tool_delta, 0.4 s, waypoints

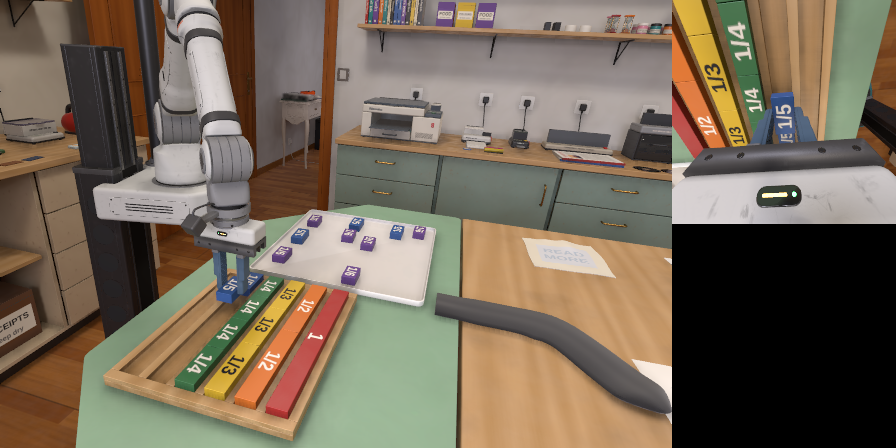R -162 378 633, 0 100 1, -96 -1 29, 29. Base. Camera 1295, 2 37 93, 100 -6 0

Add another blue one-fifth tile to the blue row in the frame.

R499500510500500499490
